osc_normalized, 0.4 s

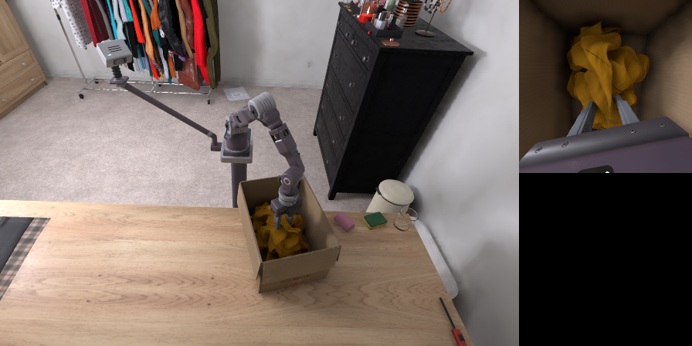R 492 208 169, 0 0 -100, -48 88 0, 45. Camera 1119 80 1038, -72 2 -69, -1 100 4

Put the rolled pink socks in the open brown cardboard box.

[-0.024, -0.010, 0.286, 0.002, -0.002, -0.001, -0.07]
